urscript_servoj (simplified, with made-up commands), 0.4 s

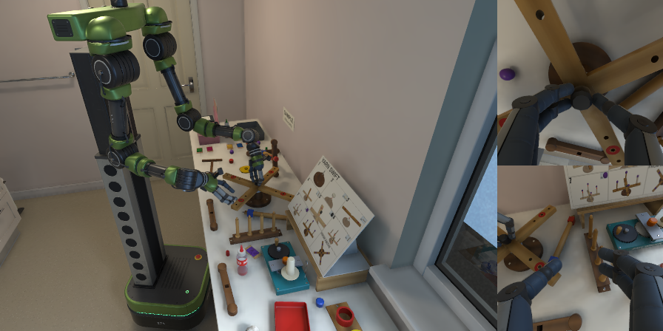R joints 24 -19 112 60 -86 34, 469 -221 211, 75 16 -64, 21 -98 0, 49, tips 0 -34 146, 12 32 146, -12 32 146. L joints -16 11 78 29 -61 130, 554 38 114, 0 1 -100, 53 -85 -1, 24, tips 0 24 145, 12 -17 146, -12 -18 146. Torso joints 837. Base. Camera 665 -1276 996, -10 85 -51, 99 10 -2
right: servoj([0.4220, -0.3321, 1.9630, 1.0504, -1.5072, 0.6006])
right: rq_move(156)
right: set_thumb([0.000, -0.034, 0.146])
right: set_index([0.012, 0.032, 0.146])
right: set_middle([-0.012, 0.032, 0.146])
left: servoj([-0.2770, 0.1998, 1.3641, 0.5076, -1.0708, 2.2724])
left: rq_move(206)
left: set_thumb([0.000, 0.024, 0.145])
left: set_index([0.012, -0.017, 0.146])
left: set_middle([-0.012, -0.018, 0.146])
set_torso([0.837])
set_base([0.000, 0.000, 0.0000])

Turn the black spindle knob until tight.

right: servoj([0.4229, -0.3331, 1.9642, 1.0506, -1.5079, 0.6000])
left: servoj([-0.2344, 0.3744, 1.1149, 0.6898, -1.5818, 1.4292])
left: rq_move(242)
left: set_thumb([0.000, 0.012, 0.141])
left: set_index([0.012, -0.009, 0.143])
left: set_middle([-0.012, -0.009, 0.144])
set_base([0.000, 0.000, -0.0002])
